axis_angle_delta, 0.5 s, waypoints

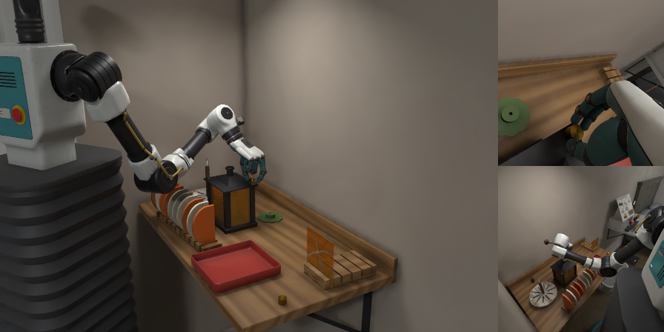R 463 -375 174, 0 1 -100, 5 -100 -1, 18, tips 15 29 124, 24 62 125, 6 62 125, -10 42 56, -22 41 51. Base. Camera -804 -1035 666, 84 45 -30, 47 -88 -1

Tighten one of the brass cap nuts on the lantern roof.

position: -0.1 0.0 0.0; rotation: 0.00 0.00 1.00 63.8; gripper: 2.3; thumb: 0.0 -0.2 0.0; index: 0.0 0.3 0.0; middle: 0.0 0.4 0.0; ring: 0.0 -0.2 0.5; little: 0.0 -0.2 0.5
base: 0.0 0.0 0.0
